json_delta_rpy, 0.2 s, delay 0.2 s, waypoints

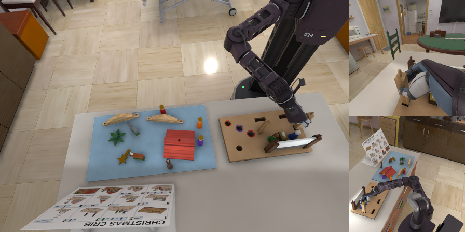R 528 -12 858, -26 66 -71, 93 37 0, 17, tips 13 24 104, 20 53 105, 6 54 105, -9 36 48, -17 32 45. Base. Camera 1023 -386 1597, -45 -19 -87, -27 96 -7

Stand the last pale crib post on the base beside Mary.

{"arm": {"position": {"x": 0.0, "y": 0.0, "z": -10.0}, "rotation": {"roll": 0.3, "pitch": 0.1, "yaw": 0.0}, "grip": 0.03, "thumb": {"thumb_x": 2.6, "thumb_y": 20.0, "thumb_z": -7.0}, "index": {"index_x": -1.7, "index_y": -9.9, "index_z": -3.0}, "middle": {"middle_x": -0.7, "middle_y": -8.7, "middle_z": -3.5}, "ring": {"ring_x": -0.3, "ring_y": -0.5, "ring_z": -0.5}, "little": {"little_x": 0.5, "little_y": -0.1, "little_z": 0.2}}, "base": {"forward": 0.1, "left": 0.4, "turn_left": 0.0}}
